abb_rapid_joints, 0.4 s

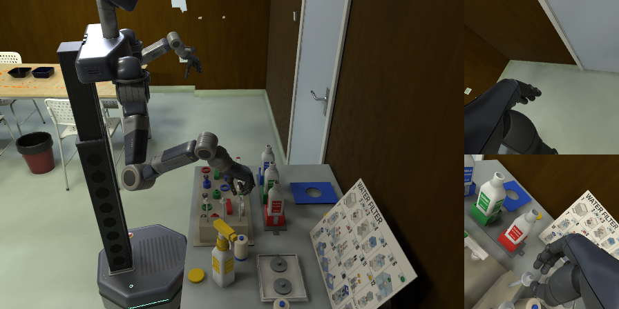R joints 93 36 -50 99 49 -87 -26, 391 -489 223, -1 0 -100, 100 -3 -1, 18, tips 15 30 125, 24 63 125, 6 63 125, -10 40 66, -22 39 60. L joints 93 65 -69 106 46 -86 37, 412 499 313, 0 0 -100, -79 -62 0, 96, tips 15 12 123, 21 -106 124, 4 -106 125, -13 -107 122, -28 -104 102. Torso joints 667. Base. Camera 104 -1419 986, 23 82 -53, 96 -27 0
T_ROB_R: MoveAbsJ [92.7,36.0,-50.2,98.6,48.6,-86.7,-26.0], vmax, fine, tool0;
T_ROB_R: g_MoveTo 17.7;
T_ROB_R: Set_thumb [14.9,30.4,124.6];
T_ROB_R: Set_index [23.6,63.3,125.4];
T_ROB_R: Set_middle [6.2,62.8,125.1];
T_ROB_R: Set_ring [-9.7,40.4,65.9];
T_ROB_R: Set_little [-21.6,39.2,59.6];
T_ROB_L: MoveAbsJ [93.4,65.4,-69.4,106.5,46.2,-86.3,37.5], vmax, fine, tool0;
T_ROB_L: g_MoveTo 96.0;
T_ROB_L: Set_thumb [15.1,12.1,123.1];
T_ROB_L: Set_index [21.1,-105.7,124.2];
T_ROB_L: Set_middle [4.0,-106.2,125.3];
T_ROB_L: Set_ring [-12.5,-106.9,121.5];
T_ROB_L: Set_little [-28.1,-104.4,102.2];
Set_torso [666.6];
Set_base [0.0,0.0,0.0];

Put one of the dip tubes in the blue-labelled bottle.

T_ROB_R: MoveAbsJ [91.9,31.4,-48.5,96.9,45.3,-84.9,-30.2], vmax, fine, tool0;
T_ROB_R: g_MoveTo 6.9;
T_ROB_R: Set_thumb [14.9,36.4,124.6];
T_ROB_R: Set_index [23.6,58.3,125.4];
T_ROB_R: Set_middle [6.2,57.8,125.1];
T_ROB_R: Set_ring [-10.5,40.6,65.5];
T_ROB_R: Set_little [-21.3,38.5,59.7];
Set_base [-0.1,-0.1,0.0];
